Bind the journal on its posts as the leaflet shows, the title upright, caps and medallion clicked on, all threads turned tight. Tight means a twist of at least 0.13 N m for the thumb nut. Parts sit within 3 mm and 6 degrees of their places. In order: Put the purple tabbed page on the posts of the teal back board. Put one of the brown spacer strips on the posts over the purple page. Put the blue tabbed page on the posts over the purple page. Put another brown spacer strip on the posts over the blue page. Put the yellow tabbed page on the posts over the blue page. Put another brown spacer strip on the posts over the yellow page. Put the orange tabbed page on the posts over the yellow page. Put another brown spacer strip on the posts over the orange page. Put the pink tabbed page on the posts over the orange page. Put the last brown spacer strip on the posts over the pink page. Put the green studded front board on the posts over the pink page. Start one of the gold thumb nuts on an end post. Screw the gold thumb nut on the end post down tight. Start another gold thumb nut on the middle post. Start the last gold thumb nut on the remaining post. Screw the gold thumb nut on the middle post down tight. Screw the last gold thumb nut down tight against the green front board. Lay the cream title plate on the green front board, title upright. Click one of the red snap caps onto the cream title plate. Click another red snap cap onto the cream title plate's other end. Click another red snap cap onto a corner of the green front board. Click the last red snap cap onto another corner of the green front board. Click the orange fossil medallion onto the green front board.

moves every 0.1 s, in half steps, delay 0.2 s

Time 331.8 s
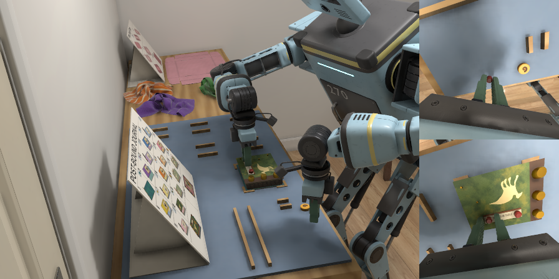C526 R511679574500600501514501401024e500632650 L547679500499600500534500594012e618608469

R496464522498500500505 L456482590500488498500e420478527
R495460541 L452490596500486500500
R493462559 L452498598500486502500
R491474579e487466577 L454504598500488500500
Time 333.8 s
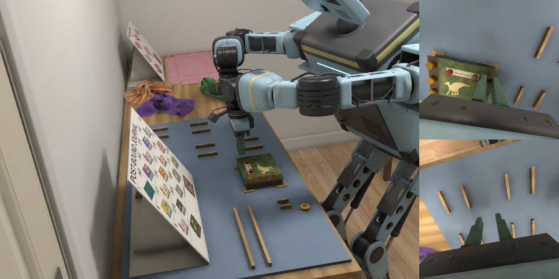C526 R502666643500600500514500401029e516619719 L507673583500600500488500599012e555606524

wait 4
L500508500
L498514500
L498516500
L498514500
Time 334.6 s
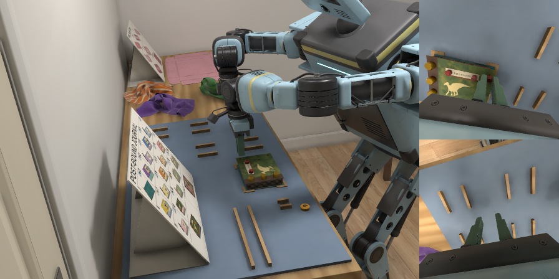C526 R502666643500600500514500401029e516619719 L507675583500600500489500599012e554607524

L500510500
L500508500
L500510500
L500510500
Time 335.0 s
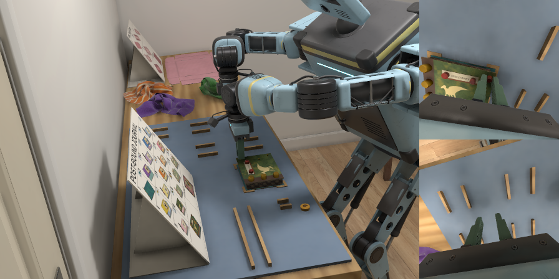C526 R502666643500600500514500401029e516619719 L507677583500600500489500599012e554608524

L500510500
L500512500
L500516500
L500518500
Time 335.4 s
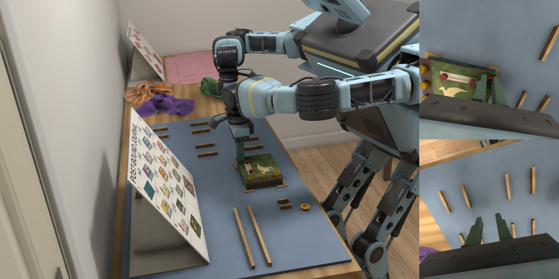C526 R503666643500600500514500401029e516618719 L507678583500600500489500599012e554609524

hold
hold
hold
L500508500
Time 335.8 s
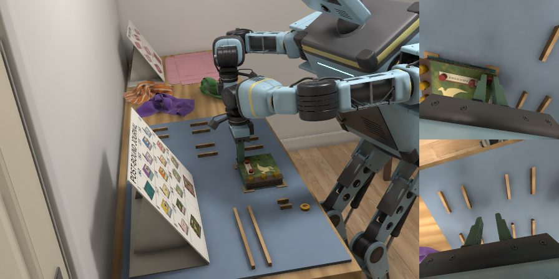C526 R503666643500600500514500401029e516619719 L507679584500600500488500599012e554609524

L500504500500500500510
L500502500
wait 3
L500496500
L500488500
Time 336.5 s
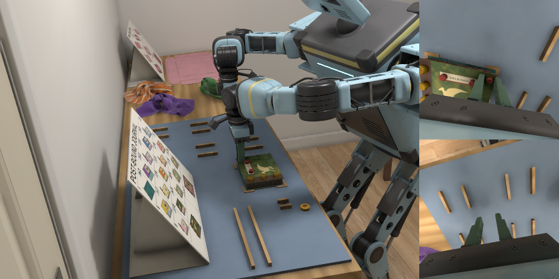C526 R502666643500600500514500401029e516619719 L507679583500600500488500599022e554609524

L501472492
L504460480500500500518
L509454461
L511458447e522466456
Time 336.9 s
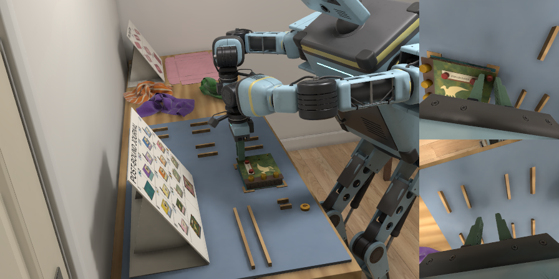C526 R502666643500600500513500401029e516619719 L507676583500600500488500599022e555607523

L514468429
L517480414
L520492406
L520496406
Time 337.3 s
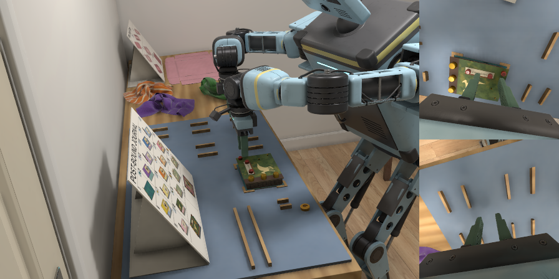C526 R502666643500600500514500401029e516618719 L510667569500600500489500599040e562600510

L520498406
L520498406
L520498406
L520498408
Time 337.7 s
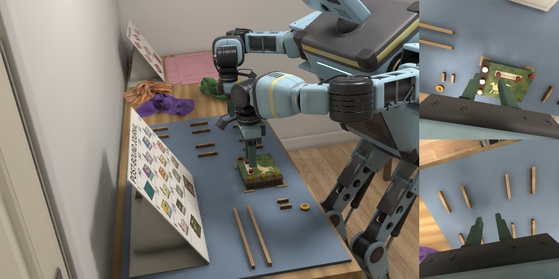C526 R502666643500600500514500401029e516618719 L514665548500600500488500599040e572601495

L520500408
L520500408e551496460
L517498416
L514496427
